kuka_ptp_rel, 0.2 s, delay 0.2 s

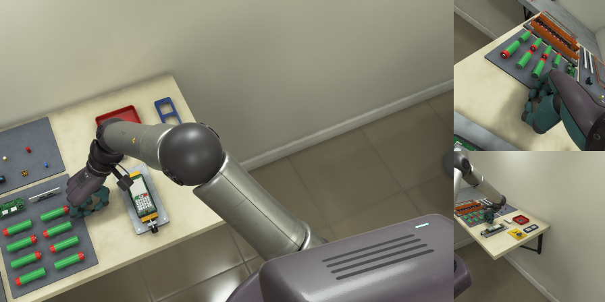R joints -26 49 -12 85 -119 -55 75, 519 275 -3, -14 1 -99, 9 100 0, 1, tips 18 36 106, 18 60 108, 7 44 66, -10 41 59, -22 41 54. Torso joints 648. Base. Camera -17 304 1089, 39 -31 -87, -58 -81 3

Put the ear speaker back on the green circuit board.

GRIP(0.0)
